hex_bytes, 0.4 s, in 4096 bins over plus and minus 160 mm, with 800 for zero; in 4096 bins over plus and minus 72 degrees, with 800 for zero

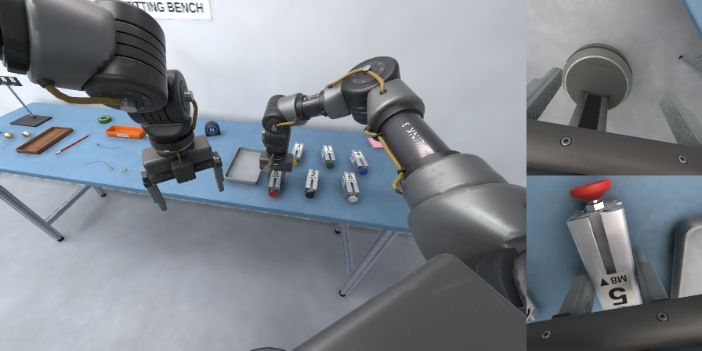R 46 560 565, 1 100 7, -99 0 15, 40. L -150 336 296, 0 100 0, 90 0 44, 110. Camera 1397, 0 69 72, 100 0 0

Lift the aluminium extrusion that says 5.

7EA80462A7F981182BFF29688807E674380976622E
